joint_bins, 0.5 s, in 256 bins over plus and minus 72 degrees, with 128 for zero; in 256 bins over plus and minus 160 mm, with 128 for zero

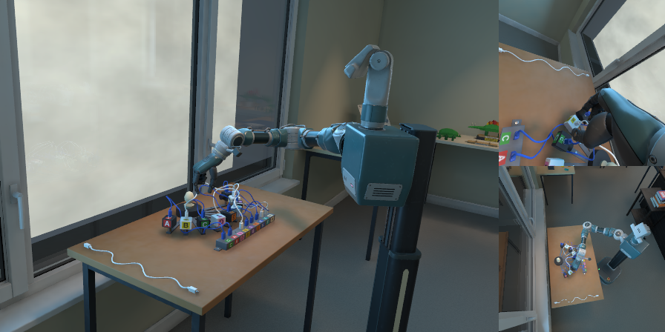R joints 62 66 -61 107 66 -61 19, 561 -248 196, 1 -5 -100, 93 36 -1, 16, tips 15 25 125, 15 69 125, 7 43 74, -10 41 66, -21 39 60. Torso joints 732. Base. Camera 514 1277 714, -7 -96 -26, -100 6 7

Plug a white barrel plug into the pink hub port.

128 129 128 128 128 128 128 44 128 128 128 128 128 128 128 128 128 128 128 128 128 128 128 128 173 190 115
